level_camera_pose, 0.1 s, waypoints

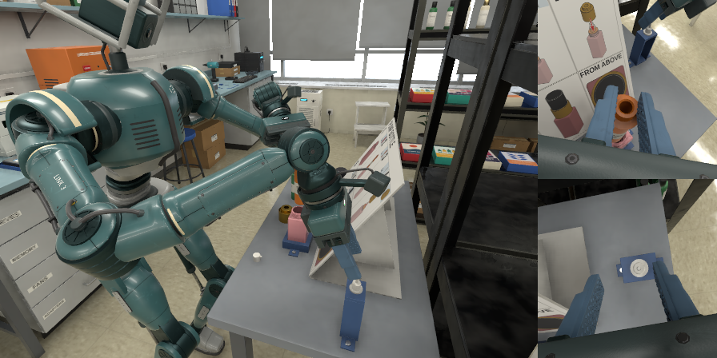R 131 342 365, 41 90 -13, -28 -1 -96, 50. L 66 268 606, 35 56 -75, -91 1 -41, 21. Base. Camera 499, -1 46 89, 100 3 0
R533586341541590487472499404050 L516567401535556425409501459021 B500500500

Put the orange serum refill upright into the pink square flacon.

R533586341542590488473500404050 L516569400535555424409501458000
